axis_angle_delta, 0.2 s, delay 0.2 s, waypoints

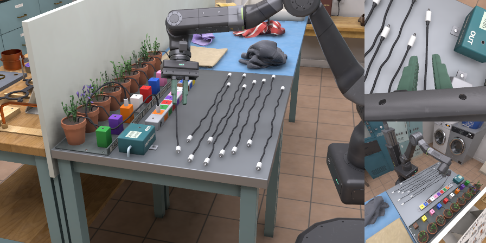R 671 50 107, -2 59 -81, 96 24 15, 20. Base. Camera 535 1300 640, 9 -90 -43, -100 -9 -3

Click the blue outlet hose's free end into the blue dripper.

position: -0.5 6.0 -4.0; rotation: 0.66 0.53 -0.53 16.6
base: 0.0 0.0 0.0
